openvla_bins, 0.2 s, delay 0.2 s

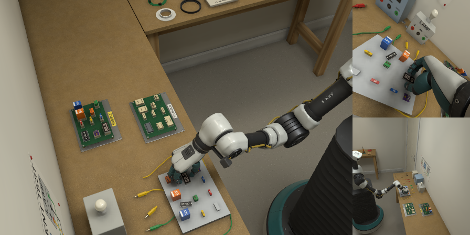R 29 191 1248, 1 60 80, -92 31 -23, 30, tips 15 24 124, 23 69 125, 6 69 125, -10 40 66, -21 39 59. Base. Camera 1140, -1 -60 -80

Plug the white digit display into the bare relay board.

128 128 128 128 128 128 53 128 130 128 128 126 128 128 125 128 128 128 128 128 128 128 128 128 128
